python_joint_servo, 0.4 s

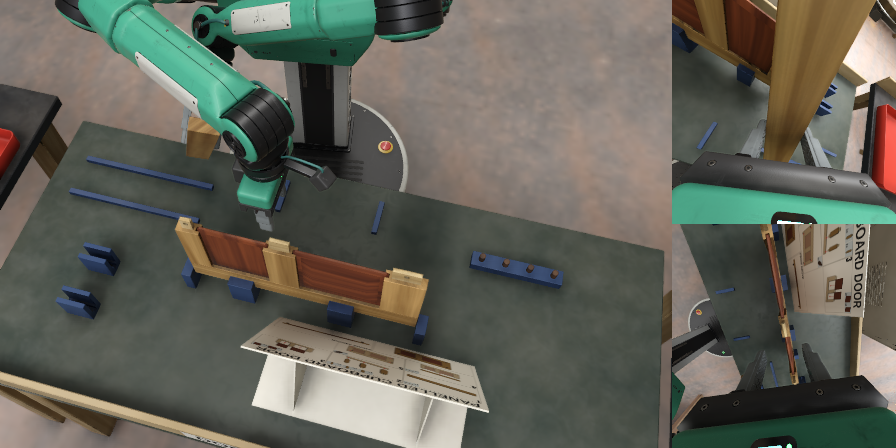R joints 127 3 -112 62 -49 92 -28, 635 34 379, 0 0 -100, 99 -16 0, 52. L joints 129 -3 -103 118 78 -70 -43, 430 -146 245, 62 -17 -76, 9 -96 28, 49. Torso joints 505. Base. Camera 1111 188 1244, -47 -6 -88, -11 99 -1
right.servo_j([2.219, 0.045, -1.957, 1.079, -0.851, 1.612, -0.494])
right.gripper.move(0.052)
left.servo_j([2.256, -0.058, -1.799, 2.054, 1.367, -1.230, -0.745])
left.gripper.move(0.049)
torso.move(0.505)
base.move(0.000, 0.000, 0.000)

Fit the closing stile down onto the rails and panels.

left.servo_j([2.329, -0.035, -1.869, 2.101, 1.303, -1.263, -0.962])
left.gripper.move(0.039)
